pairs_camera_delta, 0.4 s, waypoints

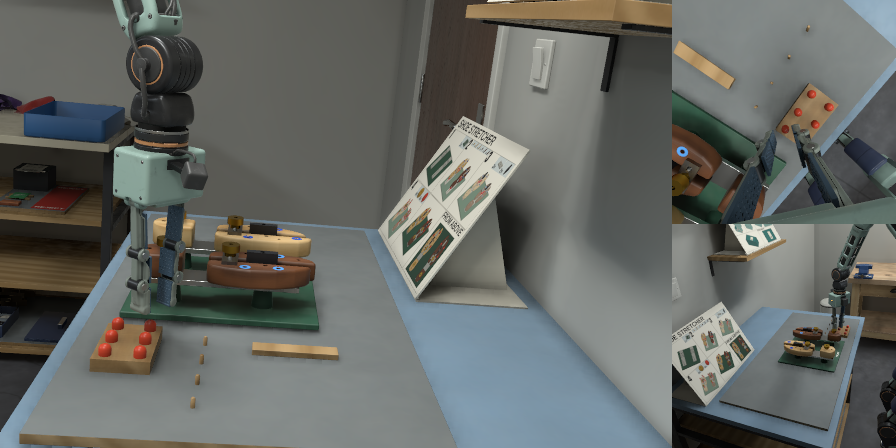R -227 85 979, -10 96 25, -57 15 -81, 30. Base. Camera 1229, 10 -96 -25

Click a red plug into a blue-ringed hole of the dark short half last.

position x=-5 y=+17 z=+4 rotation rx=-0.1 ry=+0.5 rz=+0.1 grip=-3 | base forward=+0 left=+0 turn_left=+0.0
